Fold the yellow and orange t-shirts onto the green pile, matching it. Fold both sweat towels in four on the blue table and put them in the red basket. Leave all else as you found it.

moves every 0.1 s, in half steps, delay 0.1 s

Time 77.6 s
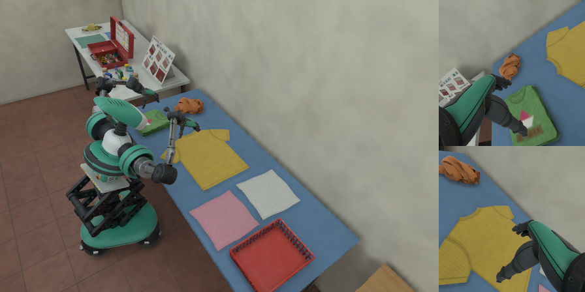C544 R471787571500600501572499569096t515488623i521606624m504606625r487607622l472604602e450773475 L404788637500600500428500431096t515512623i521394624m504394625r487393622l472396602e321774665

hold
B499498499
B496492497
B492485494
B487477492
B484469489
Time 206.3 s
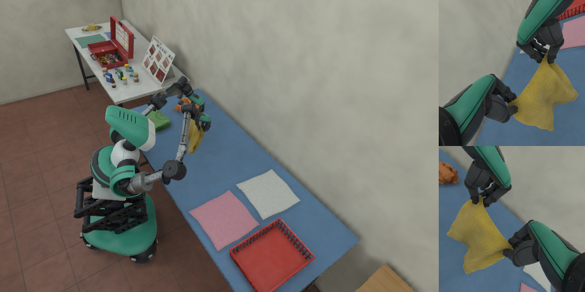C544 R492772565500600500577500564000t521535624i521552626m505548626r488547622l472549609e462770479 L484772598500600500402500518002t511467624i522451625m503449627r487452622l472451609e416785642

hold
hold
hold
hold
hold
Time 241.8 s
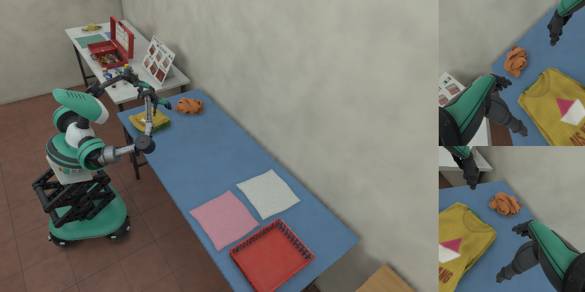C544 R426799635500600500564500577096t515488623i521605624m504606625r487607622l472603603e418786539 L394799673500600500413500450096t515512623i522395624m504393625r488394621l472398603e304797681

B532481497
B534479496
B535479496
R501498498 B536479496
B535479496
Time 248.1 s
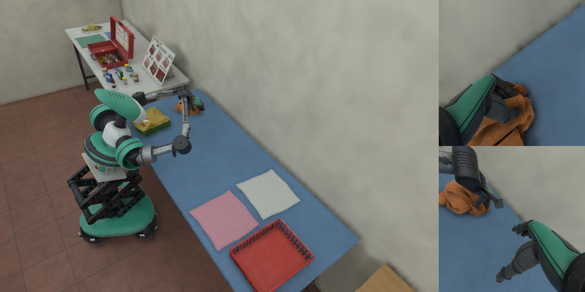C544 R477799637500600500567500574096t515488623i521605624m504606625r487607622l472603603e466786541 L478838697500600500422500437018t516471625i521439626m504439626r488438622l472436610e375809677

Lt499495500i500506500m500506500r500505500l500506500
Lt500494500i500506500m500506500r500505500l501506500
Lt500493499i500507499m500506499r500506500l501507500
Lt500492499i500508499m500507499r500506500l500507499
Lt500496499i500507499m500507499r500506500l500506499
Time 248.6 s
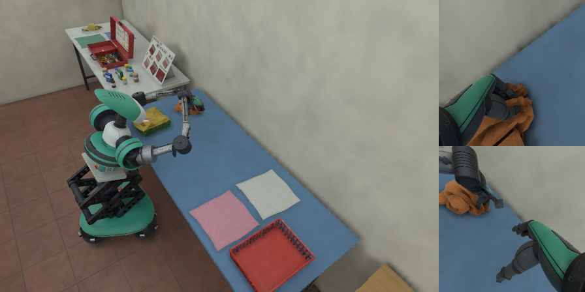C544 R477799637500600500567500574096t515488623i521605624m504606625r487607622l472603603e466786541 L477838697500600500422500437008t515468625i521445626m504445626r488446622l472446610e375809677

Li500508498m500507499r500506499
Lt500487497m500504498r500505499
Lt502470490i498514495m501507496
Lt505456480i497521490m501510494
Lt506454476i497524488m501512493
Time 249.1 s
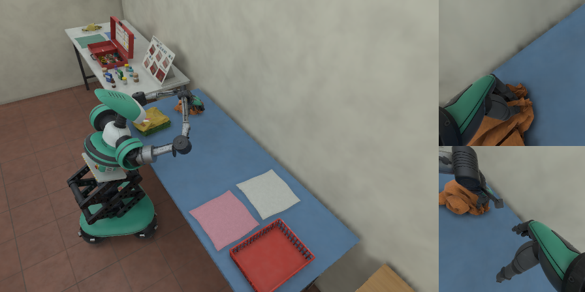C544 R477799637500600500567500574096t515488623i521605624m504606625r487607622l472603603e466786541 L477838697500600500422500437004t515467626i520449626m504449626r487452622l472451609e375809677

Lt506454476m501513493
Li497525487
L500498500
L501486498
L499470496
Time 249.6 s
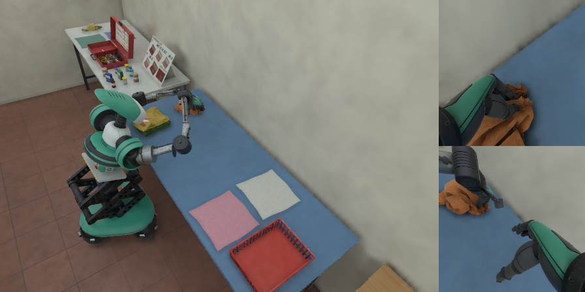C544 R477799637500600500567500574096t515488623i521605624m504606625r487607622l472603603e466786541 L478836697500600500422500437003t515466626i521448626m503449626r487451622l472451609e375809677

L500460494
L500456494
L500454494
L498454493e503472495
L498450491502500499500e501470496
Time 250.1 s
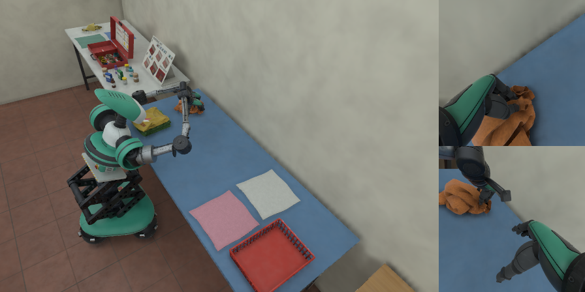C544 R477799637500600500567500574096t515488623i521605624m504606625r487607622l472603603e466786541 L477827695500600500422500437003t515466626i521448626m503449626r487451622l472451609e376803676

L496448493503500497500
L494446490504502493500
L492444492506502491500
L490444489509502490500
L491446487509502490500
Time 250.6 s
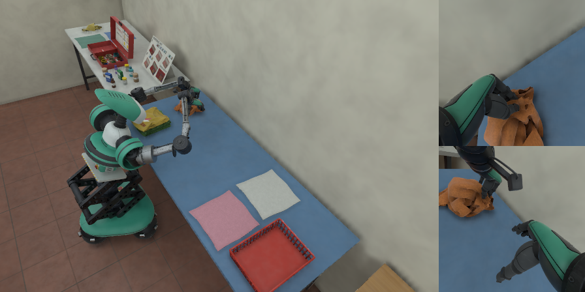C544 R477799637500600500567500574096t515488623i521605624m504606625r487607622l472603603e466786541 L476813693506600505422507438003t515466625i521448626m503448626r487451622l472451609e374798677

L489446487509500490500
L489448487507500489500
L489452487506502491500
L489454489506502491500
L487456488506502491500
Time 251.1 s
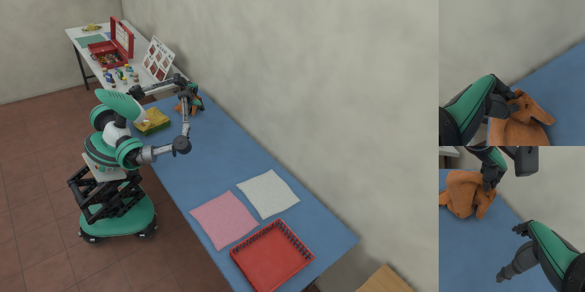C544 R477799637500600500567500574096t515488623i521605624m504606625r487607622l472603603e466786541 L474801690515598511422518440003t515466625i522447626m503448627r487451622l472451609e371795679

L487458486506502491500e486484507
L489462487506502493500e486482505
L489464489506500493500
L493478494
L497490497
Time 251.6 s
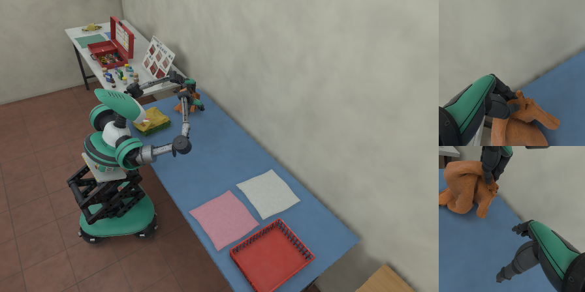C544 R477799637500600500567500574096t515488623i521605624m504606625r487607622l472603603e466786541 L472792688521597516423526442003t515465625i522447626m503448627r487452622l472451609e368792680

hold
hold
hold
hold
hold
